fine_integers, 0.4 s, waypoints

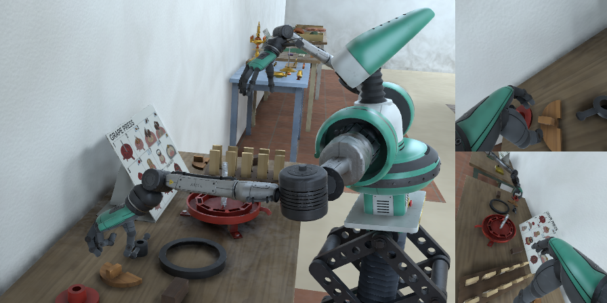R 470 -200 348, 1 1 -100, 44 90 1, 96, tips 15 -12 123, 21 106 124, 4 106 125, -13 107 122, -28 104 102. L 529 556 84, 3 3 -100, -92 -39 -4, 51, tips 15 -14 124, 24 -80 126, 6 -80 125, -10 -41 66, -22 -39 59. Base. Camera -142 1408 697, 39 -86 -32, -91 -42 4
47025,-19951,34848,7048,30541,152,9600,1506,-1207,12306,2106,10569,12422,398,10637,12531,-1252,10676,12160,-2815,10442,10219,52936,55556,8410,-25878,17074,-222,5113,1515,-1390,12404,2368,-8017,12559,577,-7988,12542,-990,-4074,6556,-2172,-3880,5947,0,0,0

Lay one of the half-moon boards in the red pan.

47029,-19954,34851,7048,30539,146,9600,1492,-1200,12307,2112,10562,12425,393,10631,12533,-1256,10666,12164,-2816,10434,10224,53149,56018,7709,-20828,23393,-19,5141,1521,-1399,12406,2366,-8069,12537,577,-8005,12546,-994,-4078,6572,-2108,-3957,5860,3,23,-3
